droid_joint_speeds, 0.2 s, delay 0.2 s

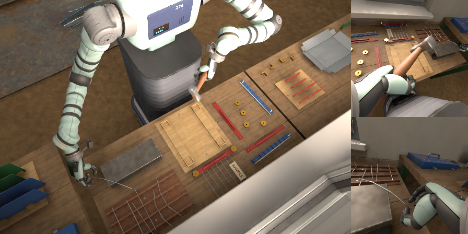R joints -9 27 34 100 65 -64 41, 382 -532 38, 37 37 -85, 71 -70 0, 5, tips 15 26 90, 15 52 91, 6 36 62. L joints 43 47 -49 144 87 -91 140, 262 16 190, -52 -66 -55, -76 7 64, 0, tips 30 -55 85, 17 -35 54, 5 -34 54. Torso joints 227. Base. Camera 710 -349 1001, -36 22 -90, 52 85 0

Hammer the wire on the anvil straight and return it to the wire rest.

[0.00, 0.00, 0.00, 0.00, 0.00, 0.00, 0.00, 0.92, 0.000, 0.000, 0.000, 0.000, 0.000, 0.000, 0.000, 0.000, 0.000, 0.00, 0.00, 0.00, 0.00, 0.00, 0.00, 0.00, 1.00, 0.000, 0.000, 0.000, 0.000, 0.000, 0.000, 0.000, 0.000, 0.000, 0.000, 0.000, 0.000, 0.00]
